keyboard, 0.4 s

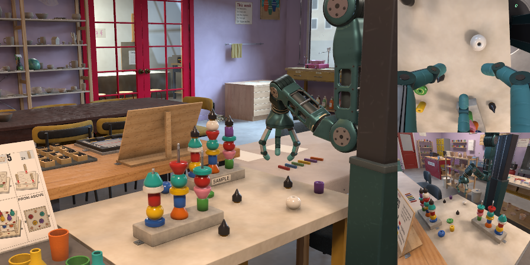R 260 368 1513, -2 100 1, -11 0 -99, 66, tips 0 -41 152, 36 21 152, -36 21 152. Base. Camera 549, 0 19 98, 100 1 0

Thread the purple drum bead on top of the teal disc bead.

> d67 f30 w54 k1 e13
